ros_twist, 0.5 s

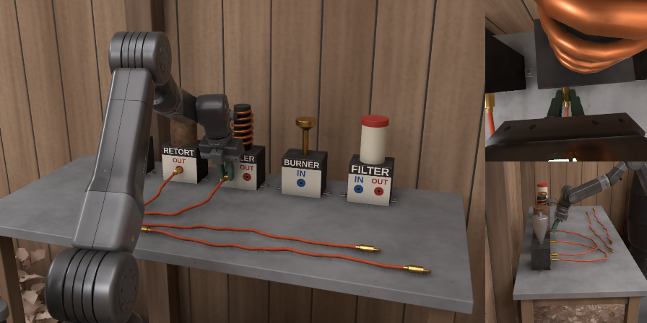R 666 335 47, 34 17 -93, 45 -89 0, 14. Base. Camera -312 -730 589, 66 68 -33, 71 -70 -1

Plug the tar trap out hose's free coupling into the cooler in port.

twist: {linear: {x: 0.002, y: 0.001, z: 0.005}, angular: {x: 0.00, y: 0.00, z: 0.00}}
gripper: {position: 0.034}
cmd_vel: {linear: {x: -0.001, y: 0.000}, angular: {z: 0.000}}
